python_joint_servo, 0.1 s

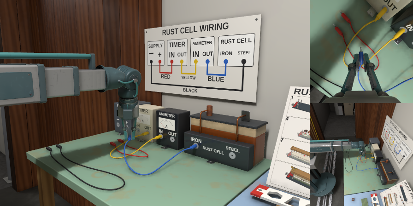R joints 4 90 72 72 12 -80 -50, 695 8 869, 19 20 -96, 71 -70 0, 11. Torso joints 597. Camera 103 -687 1141, 71 68 -16, 69 -72 0
arm.servo_j([0.061, 1.572, 0.072, 0.072, 0.213, -1.396, -0.871])
arm.gripper.move(0.011)
torso.move(0.597)

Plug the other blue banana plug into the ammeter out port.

arm.servo_j([0.083, 1.568, 0.077, 0.077, 0.173, -1.340, -0.669])
arm.gripper.move(0.000)
